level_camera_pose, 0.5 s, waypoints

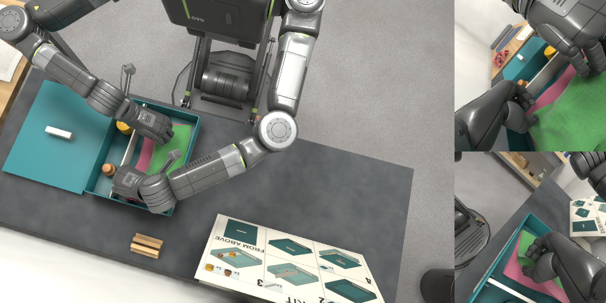R -200 946 316, -9 100 2, 96 9 -27, 18, tips 15 30 125, 21 64 125, 4 63 126, -13 64 122, -27 66 109. L -255 942 158, -9 100 -2, 88 7 -47, 19, tips 15 -30 124, 21 -64 125, 4 -63 125, -13 -64 122, -27 -65 110. Base. Camera 982, 0 97 25, 100 0 0
R450736329491600502596509473018t500500500i500500500m500500500r500500500l500500500 L436735290491600498588507453019t500500500i500500500m500500500r500500500l500500500 B500500500

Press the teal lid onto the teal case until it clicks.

R445731331500600500596500473018i500500499l500499500 L433730291492600502595508471018l499500500
